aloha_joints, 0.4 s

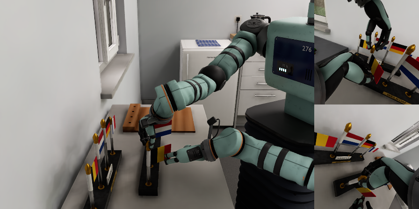R joints 73 -6 -18 41 54 -155 173, 585 -60 168, 0 0 -100, 14 -99 0, 14, tips 13 25 105, 20 51 105, 5 51 105. L joints 41 28 -56 98 14 -46 130, 516 -42 116, 19 -83 -53, -98 -22 0, 13, tips 12 -26 105, 18 -52 105, 4 -52 105. Torso joints 272. Base. Camera 841 601 589, -37 -85 -38, -92 40 -1
[0.710, 0.493, -0.971, 1.719, 0.236, -0.795, 2.267, 0.16, 0.012, -0.026, 0.105, 0.018, -0.052, 0.105, 0.004, -0.052, 0.105, 1.283, -0.111, -0.307, 0.713, 0.934, -2.708, 3.028, 0.17, 0.013, 0.025, 0.105, 0.020, 0.051, 0.105, 0.005, 0.051, 0.105, 0.272, 0.000, 0.000, 0.000]

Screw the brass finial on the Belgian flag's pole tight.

[0.710, 0.493, -0.972, 1.716, 0.235, -0.793, 2.267, 0.16, 0.013, -0.027, 0.105, 0.018, -0.052, 0.105, 0.004, -0.052, 0.105, 1.112, 0.171, -0.673, 1.264, 1.063, -2.450, 2.446, 0.32, 0.013, 0.020, 0.105, 0.020, 0.058, 0.105, 0.005, 0.058, 0.105, 0.272, 0.000, 0.000, 0.000]
